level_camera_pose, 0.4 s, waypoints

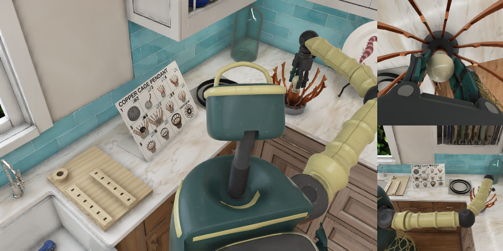R 561 978 1442, 0 100 0, 30 0 -95, 53. Base. Camera 1143, 1 66 75, 100 -1 0
R640745610500600500530500405053 B500500500

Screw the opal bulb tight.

R640745611500600499527499404070
